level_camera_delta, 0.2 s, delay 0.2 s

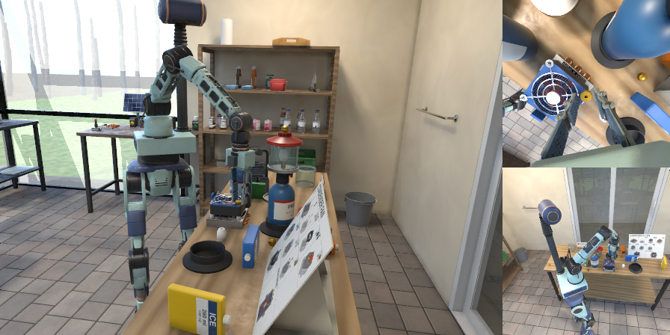R -32 451 1234, 0 100 -1, 75 0 -66, 35. Base. Camera 573, 1 26 97, 100 -3 0

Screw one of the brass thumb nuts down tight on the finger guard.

R500500500501400500500 B500500500
